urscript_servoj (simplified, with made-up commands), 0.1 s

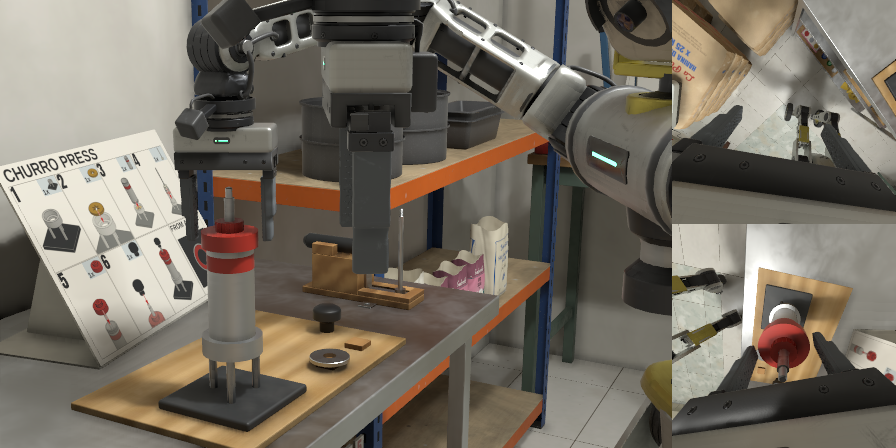R joints 125 21 -125 79 -53 79 141, 503 -129 1023, -2 1 -100, 99 -14 -2, 77. L joints -18 129 34 97 128 -95 26, 390 334 1134, 0 0 -100, 0 -100 0, 110. Torso joints 370. Base. Camera 440 917 1275, -6 -97 -23, -100 6 0
right: servoj([2.1808, 0.3689, -2.1894, 1.3741, -0.9172, 1.3809, 2.4684])
right: rq_move(75)
left: servoj([-0.3117, 2.2553, 0.5894, 1.6881, 2.2365, -1.6537, 0.4579])
left: rq_move(0)
set_torso([0.370])
set_base([0.000, 0.000, 0.0000])

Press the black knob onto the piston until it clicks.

right: servoj([2.2373, 0.4026, -2.1715, 1.3733, -0.8985, 1.4478, 2.4480])
left: servoj([-0.3123, 2.2573, 0.5902, 1.6879, 2.2375, -1.6536, 0.4590])
set_base([0.000, 0.000, -0.0002])
